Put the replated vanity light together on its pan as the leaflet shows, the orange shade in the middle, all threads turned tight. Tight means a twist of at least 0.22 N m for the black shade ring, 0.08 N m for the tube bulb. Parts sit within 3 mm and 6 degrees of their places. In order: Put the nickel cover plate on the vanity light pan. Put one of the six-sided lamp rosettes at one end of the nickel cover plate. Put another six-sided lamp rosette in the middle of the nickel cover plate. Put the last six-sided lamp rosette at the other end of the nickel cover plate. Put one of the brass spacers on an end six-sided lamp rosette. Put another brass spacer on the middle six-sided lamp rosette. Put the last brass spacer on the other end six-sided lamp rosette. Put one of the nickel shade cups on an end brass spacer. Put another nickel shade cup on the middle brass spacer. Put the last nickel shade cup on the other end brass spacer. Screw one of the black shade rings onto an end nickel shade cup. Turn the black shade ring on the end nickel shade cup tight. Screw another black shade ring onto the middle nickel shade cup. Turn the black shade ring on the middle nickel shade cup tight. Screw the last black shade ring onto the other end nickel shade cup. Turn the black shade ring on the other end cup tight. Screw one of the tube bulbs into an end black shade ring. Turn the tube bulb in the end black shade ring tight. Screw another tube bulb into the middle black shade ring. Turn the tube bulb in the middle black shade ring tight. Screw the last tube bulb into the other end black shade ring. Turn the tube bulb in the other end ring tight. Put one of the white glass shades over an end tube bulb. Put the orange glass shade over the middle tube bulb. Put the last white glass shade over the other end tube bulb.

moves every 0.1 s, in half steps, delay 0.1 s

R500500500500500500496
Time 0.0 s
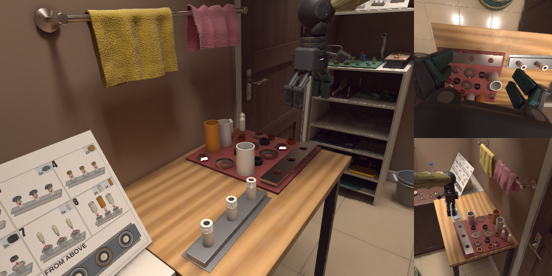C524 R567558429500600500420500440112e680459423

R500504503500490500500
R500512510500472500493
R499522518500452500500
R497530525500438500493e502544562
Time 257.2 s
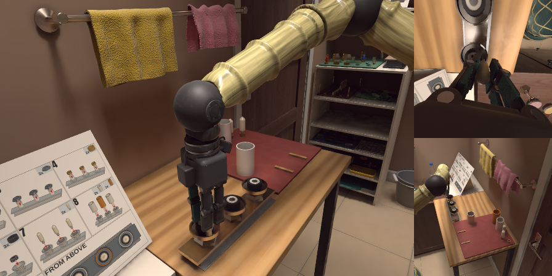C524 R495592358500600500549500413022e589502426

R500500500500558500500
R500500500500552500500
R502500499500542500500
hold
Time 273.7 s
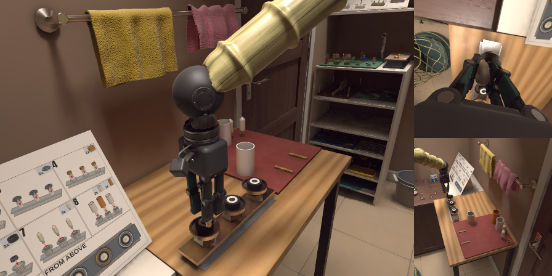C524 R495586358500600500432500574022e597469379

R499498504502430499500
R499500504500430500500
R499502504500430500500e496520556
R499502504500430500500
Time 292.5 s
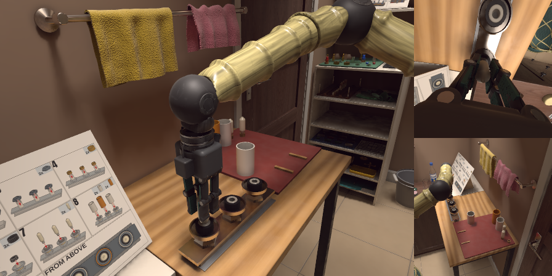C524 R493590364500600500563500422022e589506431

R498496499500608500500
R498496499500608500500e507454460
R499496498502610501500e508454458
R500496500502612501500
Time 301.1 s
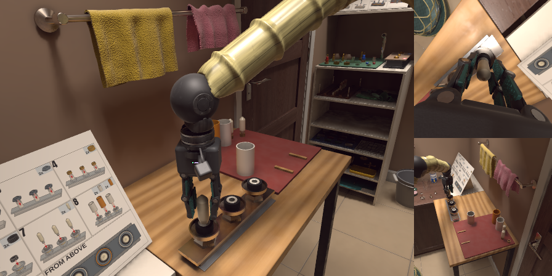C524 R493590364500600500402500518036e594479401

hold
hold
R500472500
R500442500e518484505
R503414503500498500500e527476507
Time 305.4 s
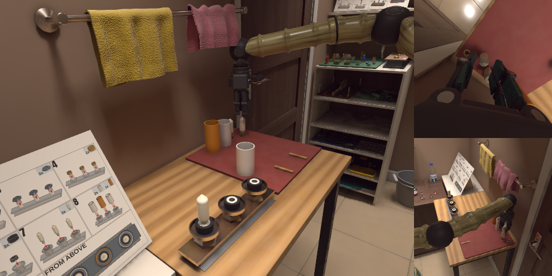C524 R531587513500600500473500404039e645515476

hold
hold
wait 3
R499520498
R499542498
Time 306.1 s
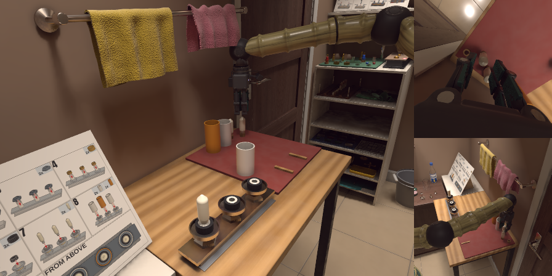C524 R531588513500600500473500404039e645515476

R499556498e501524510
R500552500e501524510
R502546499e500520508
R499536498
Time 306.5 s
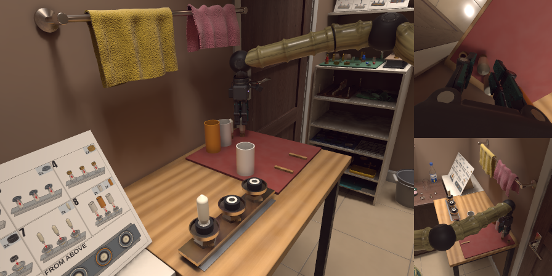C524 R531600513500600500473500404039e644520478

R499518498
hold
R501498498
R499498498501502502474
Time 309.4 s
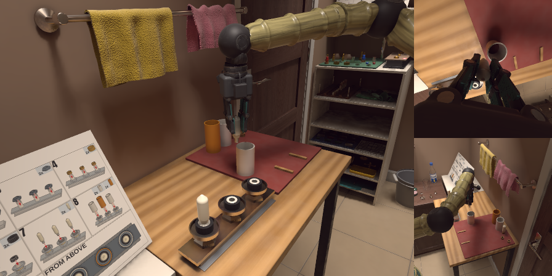C524 R517572430500600501596500527022e632508467

R482486399498426501500e453502475
R482490399500426500500e450506473
R482498399500428500500e448508472
R481506403498430501500e448512472
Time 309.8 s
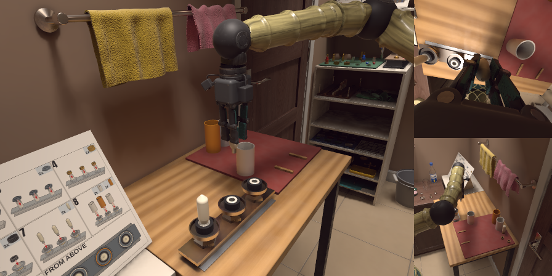C524 R514569407500600501566499575022e621509461

R484518413498436501500e451516475
R488532426500446500500e454524480
R490544447500460500500
R493552464498474501500
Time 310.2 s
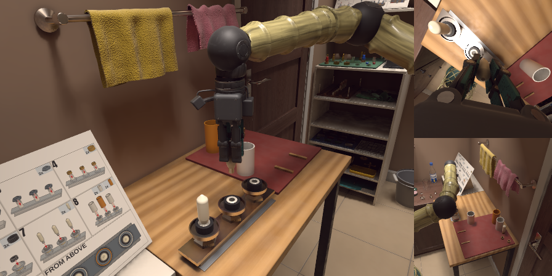C524 R510573388500600501523499597022e610512455

R498550480498486501500
R500540492
R499522498500498500500
hold
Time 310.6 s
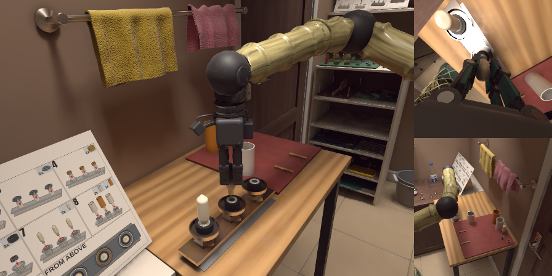C524 R509584382500600500510500600022e605517455

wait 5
R500500500
hold
hold
R502500499
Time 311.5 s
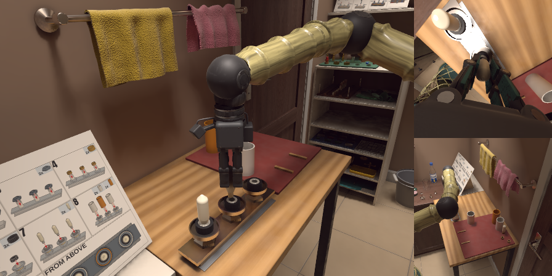C524 R509585382500600500509500600022e605517455

hold
R500500500
hold
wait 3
R500500500500506500500e499506502
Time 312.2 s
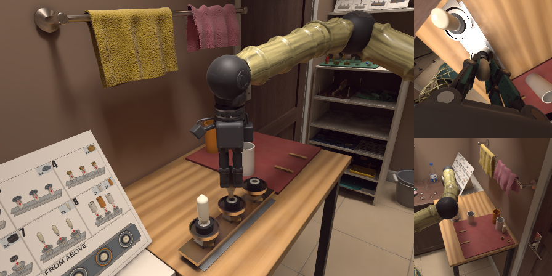C524 R509585383500600500509500600022e605517455

R501502498500514500500
R501504498500520500500
R503504497500522500500
R501502498500518500500
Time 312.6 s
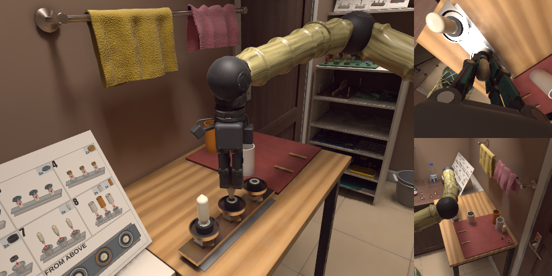C524 R509586382500600500521500598022e605517455

R501504498500512500500
R499506498500508500500
R500508500
R500508500
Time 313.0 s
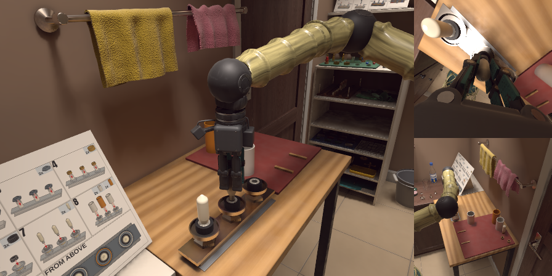C524 R510587382500600500529500596022e605516454

R500510500
R500510500
R500510500
R500510500e497510503
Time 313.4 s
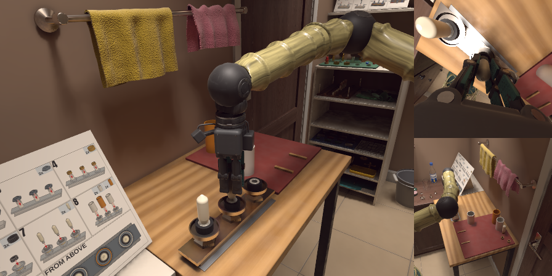C524 R510589382500600500529500596022e605517454

R500512500
R500500500
hold
hold
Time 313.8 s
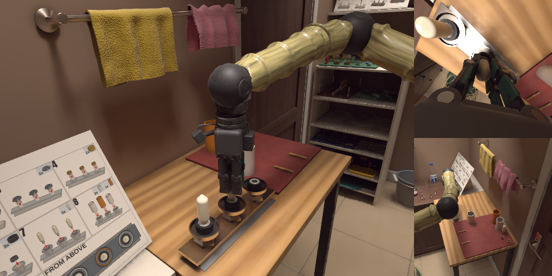C524 R510589382500600500529500596022e605517455

hold
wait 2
R500502500500534500500
R500504500500570500500
R500504500502590499500e504468484
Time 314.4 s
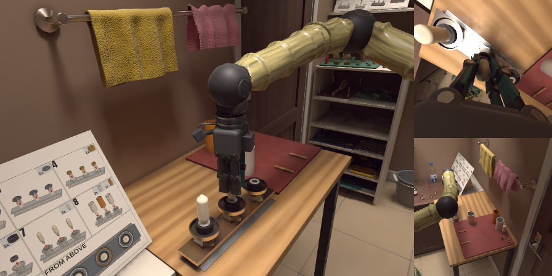C524 R510589382500600500545500589022e605516454

R500504500502602499500
R502504501500606500500e504462480
R502504501500608500500e506462479
R502504501502608499500e505460475
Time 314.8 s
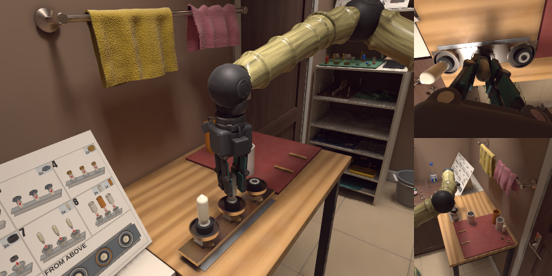C524 R509589382500600500594500533022e606508450

R502504501502608499500
R504504501502606499500e506456471
R504502501502606499500
R504502501500606500500e506454463
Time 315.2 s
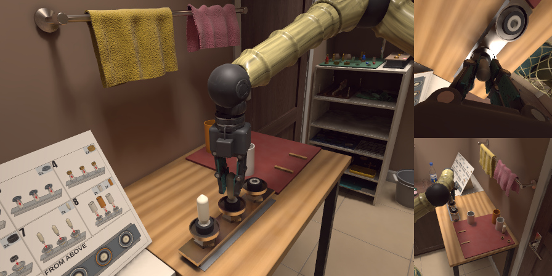C524 R509589382500600500589500454022e607499444

R504502501500610500500
R506502500502612499500e505450455
R506502500501612498500
R504502499499612498500
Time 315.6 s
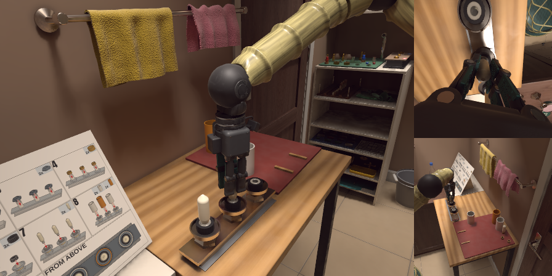C524 R509589382499600500525500403022e609489436

R504502499502614499500e502448437
R503502497502616499500
R503500497499616498500
R505500496499618498500e501452418
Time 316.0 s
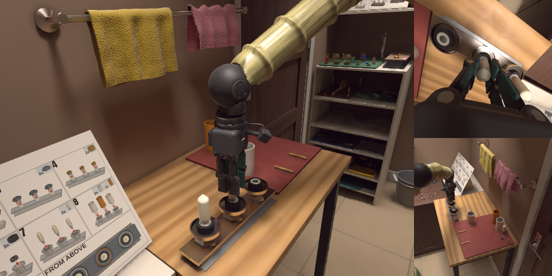C524 R509590382499600500442499418022e609477422

R503500497502618499500e499456415
R503500495502618499500
R503500495502616499500e494464404
R503498495502616499500
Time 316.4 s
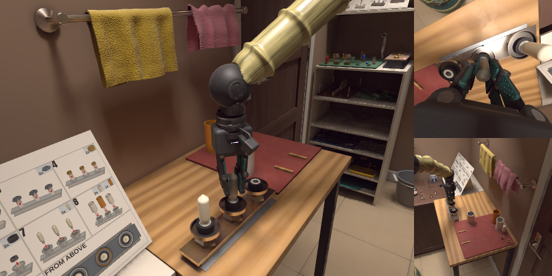C524 R510590382500600500400500494022e609468404

R501498496500602500500
R501498496500582500500e494486431
R499498496500548500500
R499498498
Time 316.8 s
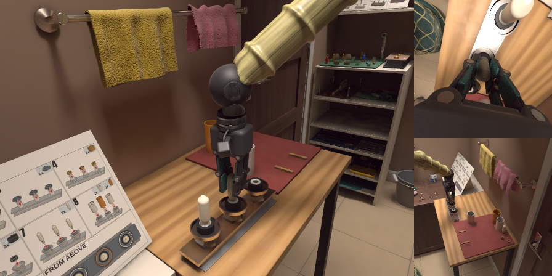C524 R510590382500600500420500559022e608463386

hold
hold
R499498498500480500511
R499498498500454500500
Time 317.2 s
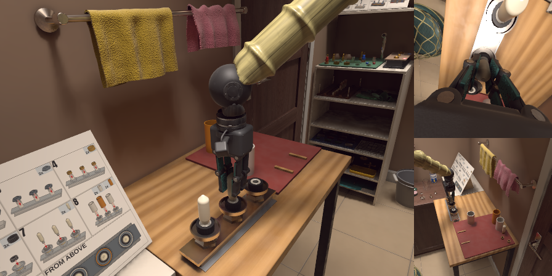C524 R510590382500600500420500560022e608462384

R499498498500422500500e506514569
R500500500500396500500
R501502502499386498500
R500502500499384498500e502538598
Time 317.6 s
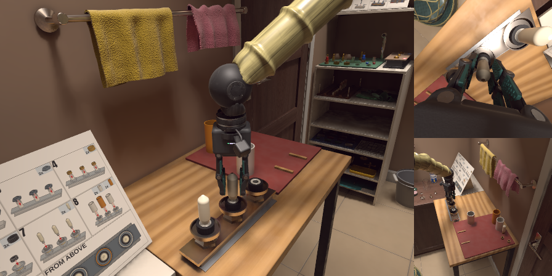C524 R510590382500600500400500500033e609465397

R499502498500382500500
R501502502498384501500e502546589
R500500500499386498500
R500500500499384498500e497552574
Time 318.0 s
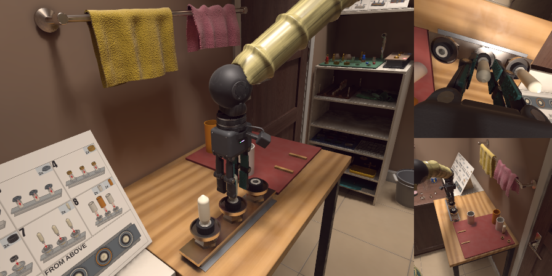C524 R510590382500600500438500422033e609474417

R499502498500382500500e497556574
R500502500500386500500
R500500500500388500500e496554556
R499500498499388498500
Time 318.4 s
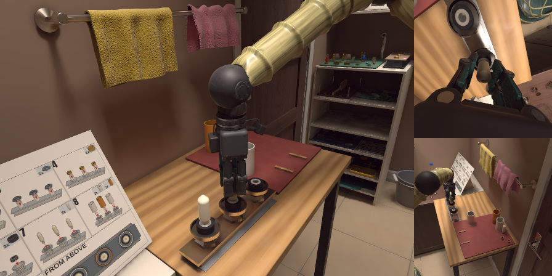C524 R510590382500600500522500402033e609485432

R500502500499390498500e493552546
R500500500500390500500
R499502498500390500500e494548537
R499500498500394500500
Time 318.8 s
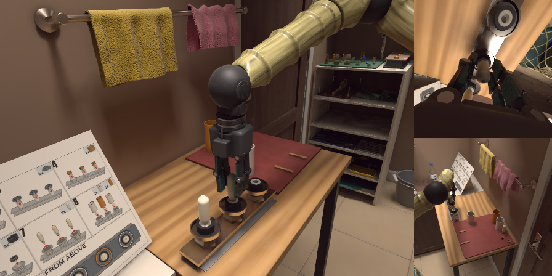C524 R510590382500600500588500452033e608496442

R500502500500394500500e495546531
R500500500500394500500
R500502500499394498500e493544525
R499500498499394498500e492546523
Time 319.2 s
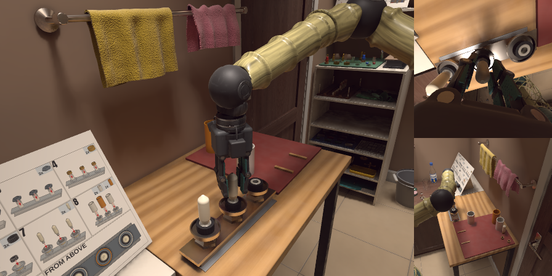C524 R510590382500600500595500531033e607506449

R499500498500394500500
R500500500500396500500e495538518
R500500500500400500500
R499502498500420500500e495528512
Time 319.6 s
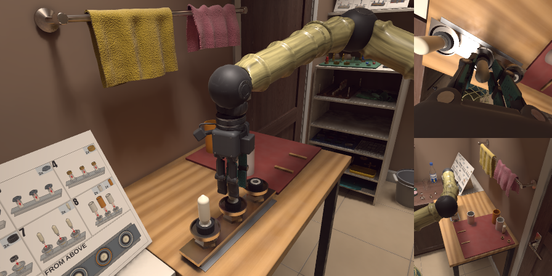C524 R510590382500600500543500590033e605515454

R499500498500444500479
R499500498500470500500
R500500500
hold
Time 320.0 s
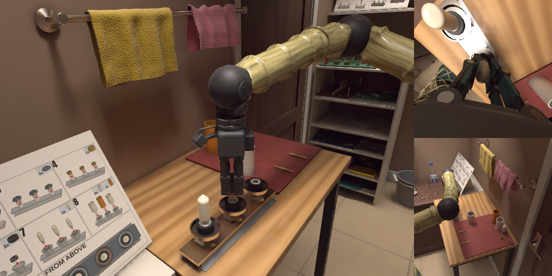C524 R510590382499600500508500600022e605519456

hold
hold
R500500500500540500500e501490496
R500500500500580500500
R500500500500598500500e504468484
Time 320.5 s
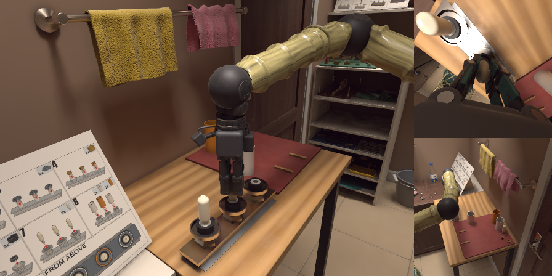C524 R510590382500600500529500596022e605518455

R500500500502604499500
R500500500502604499500e505464482
R502500499502606499500
R500500500500606500500e506460477
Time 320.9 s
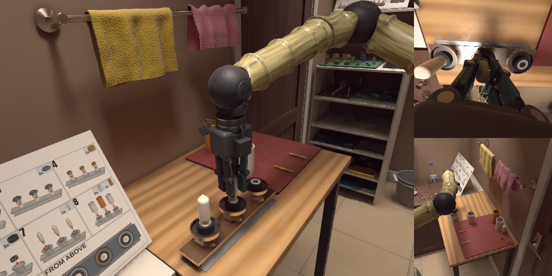C524 R510590382500600500588500547021e606511452

R500500500502606499500
R500500500502606499500e504458472
R500500500502606501500
R500500500500604500500e505456469
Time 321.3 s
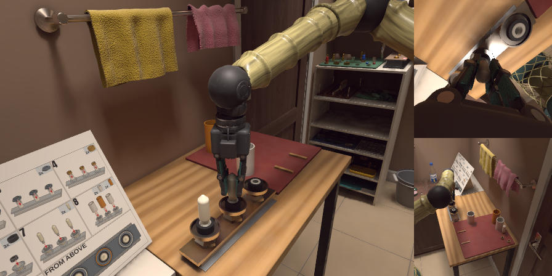C524 R510590382500600500595500468021e607502446

R500498500502608499500e504456465
R500498500502610499500
R500498500502610499500e505448453
R500498500502612501500
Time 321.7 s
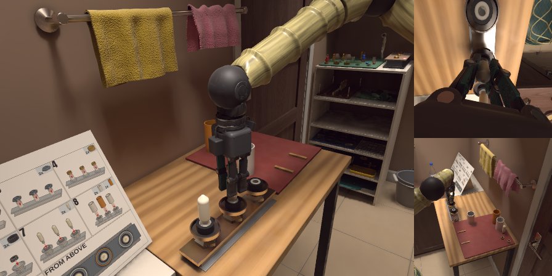C524 R510590382500600499540499408021e608492438

R500498500502612499500e504446443
R500498500502614499500e502450439
R500498500502616499500
R502496499502616499500e502448422
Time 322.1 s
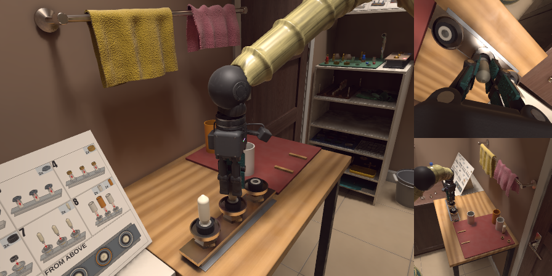C524 R510590382500600499455499411021e609481427

R502496499502616499500
R502496499502616499500e499454415
R502496499502606499500
R502496499502590499500e497470426
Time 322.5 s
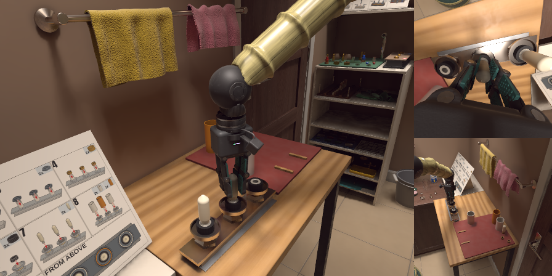C524 R510591382500600499403499478021e609470410

R502496499504554499500
R502496499502518499500
hold
hold
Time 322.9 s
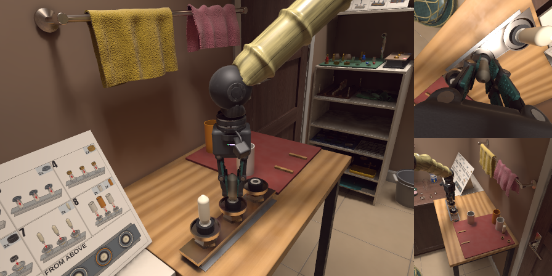C524 R510591382499600500401499511021e609466399

R502496499502460499511
R502496499501418498500e502524564
R500498500499398498500
R498502501499388498500e501544587
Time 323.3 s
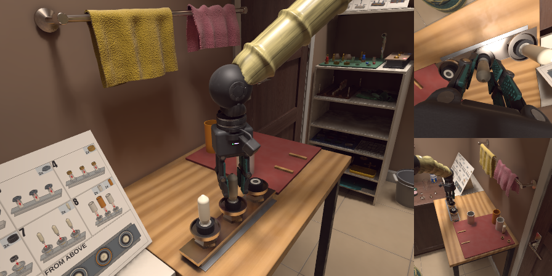C524 R510590382500600500404500471032e609468406

R499502498500384500500
R500500500500384500500e499550580
R500500500500384500500
R500502500499384498500e497554566
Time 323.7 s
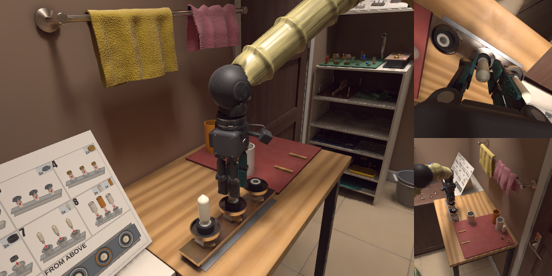C524 R510590382500600500462500408032e609478424

R499502498499386498500
R500500500500388500500e495554554
R500500500500390500500
R500502500499390498500e494552543
